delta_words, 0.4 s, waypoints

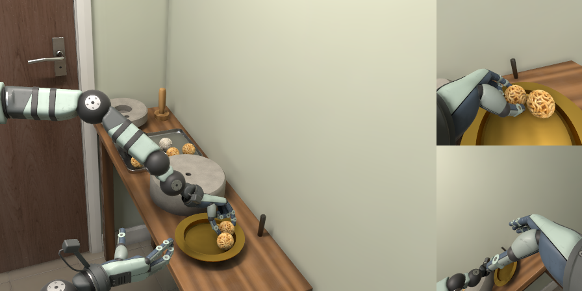R -83 684 736, 21 -5 98, 98 3 -21, 81, tips 13 -10 103, 18 89 104, 3 90 105, -11 90 102. L 105 923 1063, 44 79 -42, -75 7 -66, 27, tips 12 -11 105, 13 -66 106, 5 -37 56, -8 -35 50. Base. Camera 974, 5 52 85, 100 -9 0

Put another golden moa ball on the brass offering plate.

R right 0 tipaway 0 L down 4 away 1 open 2t500501500i500498500m500500500r500500500 B500500500
